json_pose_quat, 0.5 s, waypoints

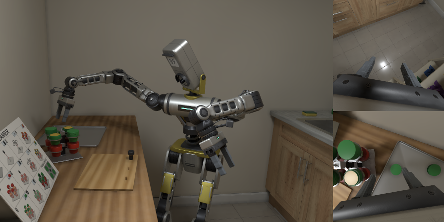R 317 -673 158, 31 -14 -94, -42 -91 -1, 74. L 572 298 179, 11 58 -81, 98 -19 0, 72. Base. Camera 1516 439 607, -90 -36 -24, -38 92 4
{"right": {"position": [0.317, -0.673, 0.158], "rotation": [0.035, 0.961, -0.213, 0.170], "gripper": 0.074}, "left": {"position": [0.572, 0.298, 0.179], "rotation": [0.197, -0.734, -0.605, -0.238], "gripper": 0.072}, "base": [0.000, 0.000, 0.000]}

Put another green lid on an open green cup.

{"right": {"position": [0.304, -0.696, 0.053], "rotation": [0.036, 0.964, -0.205, 0.168]}}
